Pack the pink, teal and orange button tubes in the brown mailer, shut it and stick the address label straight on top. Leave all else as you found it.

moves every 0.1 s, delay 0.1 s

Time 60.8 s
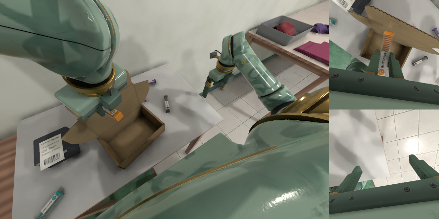C557 R560608348501600497585500553110e602581300 L461567294471594519555500583020e418483252

L493557495503508503500e498532523
L490558496502508503500e497535522
L490556496502507502500e495536519
L491547497501506501500e496535515
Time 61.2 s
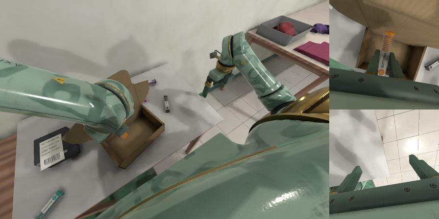C557 R560609348501600497585500553110e602581300 L458592292469592525564500577020e418497262

L494534498501505500500
L497518499
hold
hold
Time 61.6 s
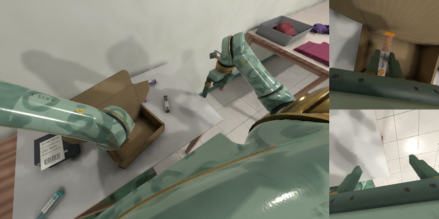C557 R560609349501600497585500553110e602581300 L456604292471591528569500573020e416508266

L500499500
L500502500
L499513499500501500500
L499527498500502500500
L500538498
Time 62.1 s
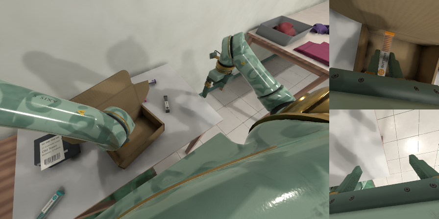C557 R560609349501600497585500553110e602581300 L455607292471591528569500573020e416510267

L500541499
L500536499e499537506
L500528499e492538501
L500520499500500500500e489534497
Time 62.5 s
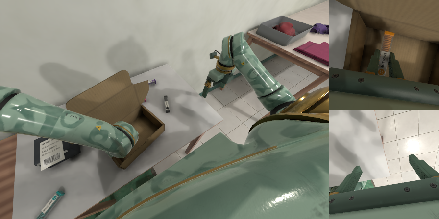C557 R560609348501600497585500553110e602581300 L455623291471591528570500572020e417524271

L500515499e489529495
L500508499e494517497
L500503500500500500518e498507499
hold
